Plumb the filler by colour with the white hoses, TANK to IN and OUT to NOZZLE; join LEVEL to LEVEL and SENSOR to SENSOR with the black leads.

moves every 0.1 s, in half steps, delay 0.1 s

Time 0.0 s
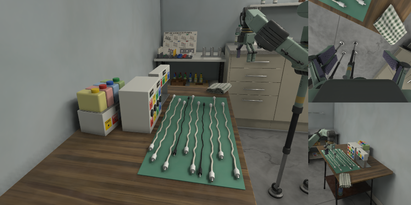C522 R626558552499600500485500599120e613518465

hold
R500494500
R500480500e500482500
R500468500e500466500
R500464500e500460500
R500472500e500468500
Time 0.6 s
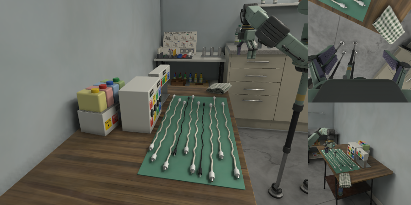C522 R626553552499600500485500599120e613515465

R500486500
hold
hold
hold
hold
hold
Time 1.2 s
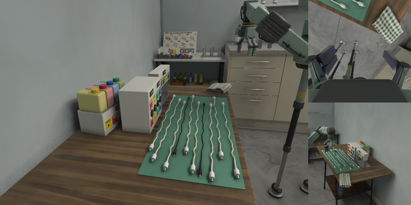C522 R626550552499600500485500599120e613511465

hold
R504500500502496498500
R506502502502492496500
R510502502504488492500
R514502502504484490500
R516502505506478488500e509496484
R518502505506474486500e513492482
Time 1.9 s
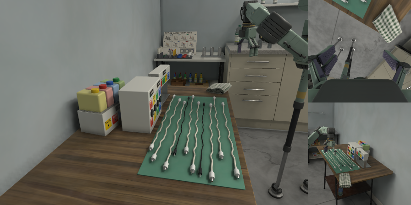C522 R628551553504600503476499597120e613511464

R522502507507470482500e513496480
R526502509507466480500e513500478
R528498511509462476500e515500477
R530494511509456472500e517500473
R530492513507452470500e517500473
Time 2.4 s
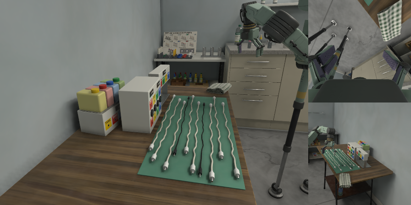C522 R634551555519597513448499586120e617510459

R529488517505448466500e519500473
R527484519505444462500e521502469
R525478521505440458500e525500467
R523472525504436454500
R517468529502434450500
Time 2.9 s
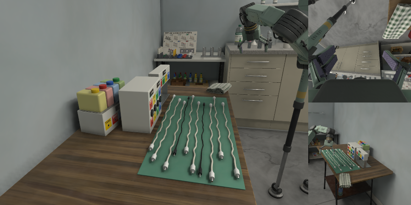C522 R642547560538587532415518550120e623509450

R509462530500430444500
R501456530500428440500
R491450530500424434500
R481448529499424428500
R467442527499422420500
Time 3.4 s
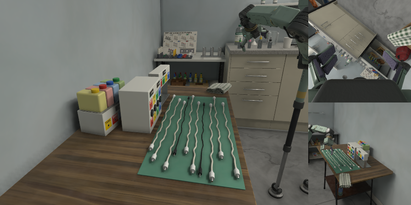C522 R643535569546560565429569486120e635507440

R455440524501424414500e539508465
R441434520505422402500
R429432514510426392500
R422434507514432384500
R424440503520444383500
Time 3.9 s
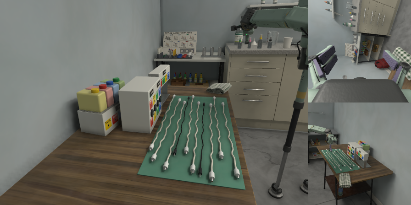C522 R630520574529528592515593467120e643508433

R438452502524460391500e495542480
R458464507523476403500e476548489
R477478515523490415500e460554499
R493490524521498419500e446564508
R503502530517506423500e437570518
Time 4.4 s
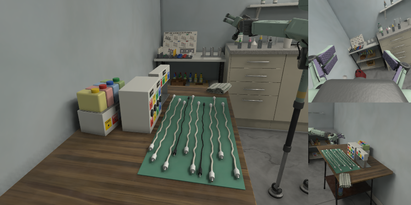C522 R616508576505492600592538498120e641519429

R513512534510512428500e435574524
R521524539504514430500e439568532
R527536541496516430500e443568536
R532552545488518432500e445564540
R536568547474518433500
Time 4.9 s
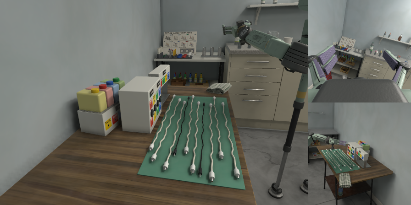C522 R621514587506483598592464488120e621541438

R536590545456516440500e461522541
R527604533442510454500e461532541
R510602508437504472500e477498531
R488590490436494488500e493456516
R477578473436490496500e500444510
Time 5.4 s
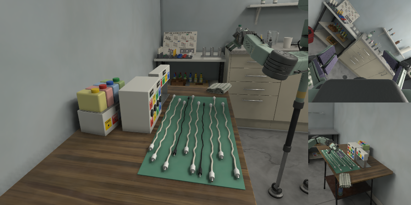C522 R627537595513519597568427505120e615542446

R463566459438486500500e504440510
R460556447440484504500e506442510
R460544439442482504500e508440510
R462532435446482504500e510442512
R464522431450482504500e512446512
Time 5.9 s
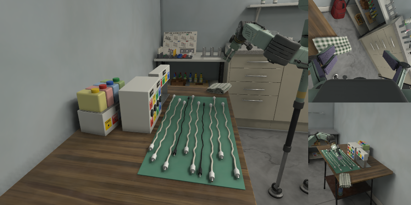C522 R618554583502568574564443552120e616528449

R469514427452482504500e512448512
R473506427454480506500e512450512
R477502425454480506500e512452514
R483498427458482505500e512458514
R485496427460482503500e514458512
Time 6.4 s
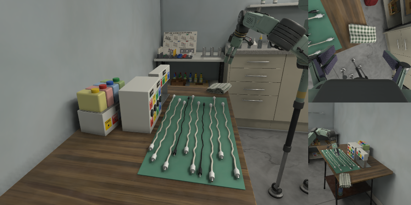C522 R610557563488592537553474581120e619515451

R489496428460484503500e514460512
R491496428462484503500e514464512
R494498432464486503500e514468512
R496498436464486501500e512470512
R498500440466488501500
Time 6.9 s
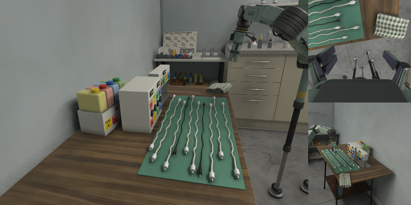C522 R608556544483599501541506591120e623506453

R500500446470488499500
R502498452474490499500
R501498460480492499500
R501498470484494499500
R501498478488496500500
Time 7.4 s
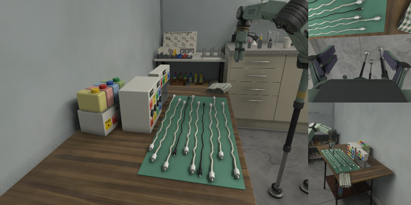C522 R608555530485596474532529590120e626500456

R500500488494498500500
R500500496498498500500
R500500500
hold
hold
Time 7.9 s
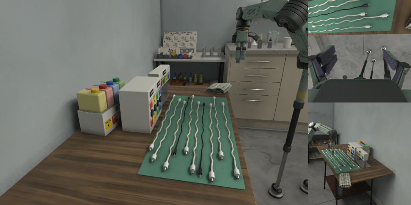C522 R608555527486594469529534589120e627498456

B502501500
B509503499
B519507498
B530510497
B539514497
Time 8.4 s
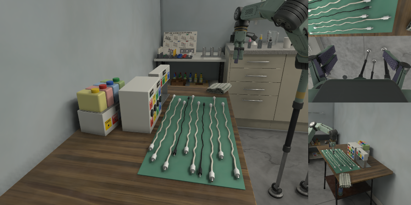C522 R603555525486594469530534589120e623498455

B547516496
B552518495
B558520494
B562522494
B564523495
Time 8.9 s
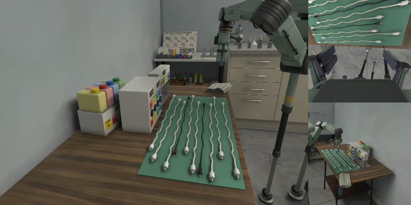C522 R578555514485594469531534589120e598498444

B565523495
B564522494
B560521494
B555519495
B549517496
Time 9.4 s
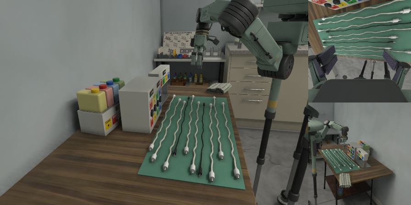C522 R543555499485594470533534588120e559499428

B542514496
B534512497
B524509498
B514505498
hold
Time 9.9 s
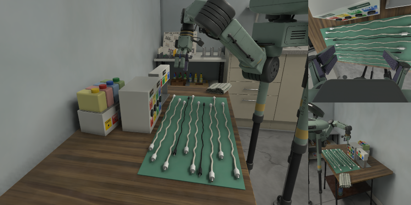C522 R528555493485594470534534588120e543499422

hold
hold
hold
hold
hold
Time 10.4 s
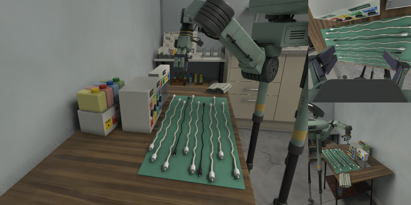C522 R528555494484594470534534588120e543498422

R475494517500500500460e471524517
R447488534500500500460e455532536
R426484547500500500460
R416482553500500500460
R410482557500500502460
